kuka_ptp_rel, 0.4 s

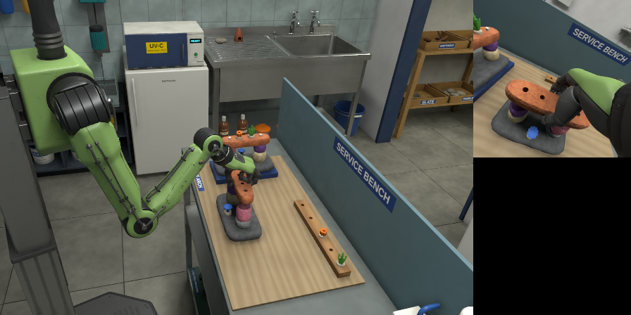R joints 10 7 124 -94 24, 502 -189 1024, 9 13 -99, 94 -34 4, 48, tips 15 15 125, 23 77 125, 6 78 125, -10 43 56. Torso joints 821. Base. Camera -60 -1029 1767, 46 71 -54, 85 -52 4

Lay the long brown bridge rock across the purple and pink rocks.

PTP_REL {A1 -0.35, A2 0.01, A3 -0.14, A4 0.48, A5 0.04}
GRIP(33.5)
